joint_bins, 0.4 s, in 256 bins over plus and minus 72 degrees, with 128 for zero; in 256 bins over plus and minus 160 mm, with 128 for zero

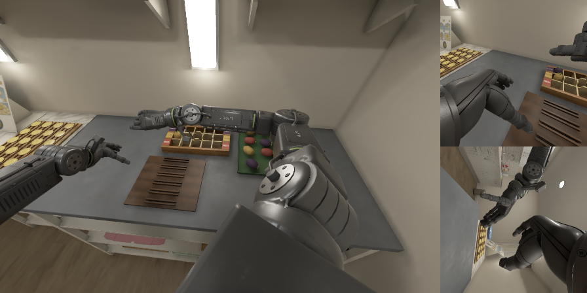R joints 35 70 -40 105 -69 13 89, 599 -282 1105, 88 3 -48, 17 91 38, 35, tips 13 7 104, 13 72 106, 5 37 62, -8 34 55, -18 33 50. L joints 91 -2 -111 57 97 -25 63, 615 -185 1032, -19 -58 -80, -97 22 7, 81, tips 13 10 103, 18 -89 104, 3 -90 105, -11 -90 102, -24 -88 86. Torso joints 798. Base. Head -54 45. Camera 102 -68 1471, 41 -57 -71, -81 -59 0

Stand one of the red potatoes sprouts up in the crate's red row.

97 126 163 115 188 92 66 110 128 128 128 128 128 128 128 128 128 128 128 128 128 128 128 128 128 128 128 128 128 128 255 128 128 128 128 128 128 128 128 128 128 128 128 128 128 128 128 128 128 128 128 128
